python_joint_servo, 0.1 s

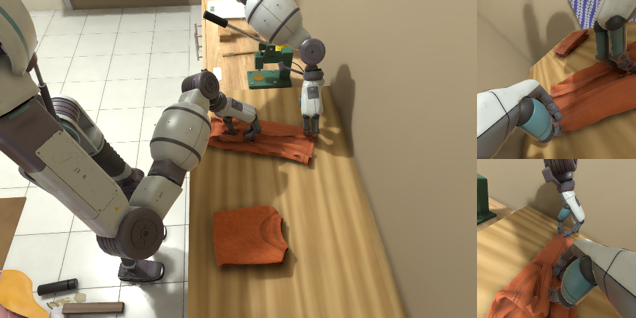R joints 33 23 -66 113 -1 -89 76, 501 62 28, 1 7 -100, 99 -13 0, 28, tips 21 34 153, 30 82 155, 5 82 154. L joints 76 30 -99 66 124 -43 -81, 731 65 23, 10 -6 -99, 4 100 -5, 5, tips 21 -45 153, 30 -71 154, 6 -71 155. Torso joints 568. Base. Camera 437 -731 922, 4 60 -80, 100 -7 0
right.servo_j([0.580, 0.396, -1.148, 1.969, -0.024, -1.557, 1.328])
right.gripper.move(0.028)
right.move_thumb(0.021, 0.034, 0.153)
right.move_index(0.030, 0.082, 0.155)
right.move_middle(0.005, 0.082, 0.154)
left.servo_j([1.330, 0.520, -1.736, 1.151, 2.157, -0.746, -1.417])
left.gripper.move(0.005)
left.move_thumb(0.021, -0.045, 0.153)
left.move_index(0.030, -0.071, 0.154)
left.move_middle(0.006, -0.071, 0.155)
torso.move(0.568)
base.move(0.000, 0.000, 0.000)

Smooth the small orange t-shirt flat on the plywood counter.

right.servo_j([0.580, 0.396, -1.146, 1.964, -0.018, -1.552, 1.328])
right.gripper.move(0.030)
right.move_thumb(0.021, 0.033, 0.153)
right.move_index(0.030, 0.083, 0.155)
right.move_middle(0.006, 0.085, 0.156)
left.servo_j([1.329, 0.519, -1.735, 1.146, 2.156, -0.745, -1.419])
left.gripper.move(0.007)
left.move_thumb(0.021, -0.044, 0.154)
